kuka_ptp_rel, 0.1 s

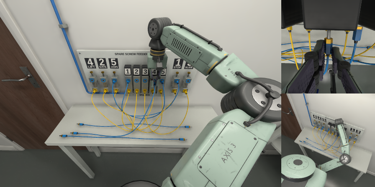R joints 59 113 -71 90 113 -106 38, 716 -73 263, 3 0 -100, 1 -100 0, 12. Torso joints 597. Base. Head 0 38. Camera 242 0 560, 79 0 -61, 0 -100 0

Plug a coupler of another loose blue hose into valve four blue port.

PTP_REL {A1 -0.43, A2 -0.07, A3 -0.24, A4 -0.62, A5 -0.29, A6 -0.02, A7 -0.29}
GRIP(0.1)
